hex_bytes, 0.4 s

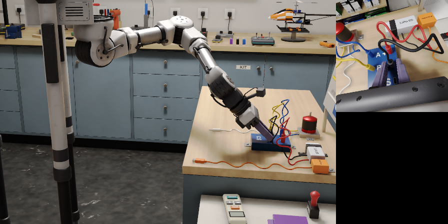R 333 531 1356, 71 70 -10, -14 0 -99, 22. Camera 582, 0 32 95, 100 -1 0

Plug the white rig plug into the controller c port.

7AD7DE6D580058B7D9CC8
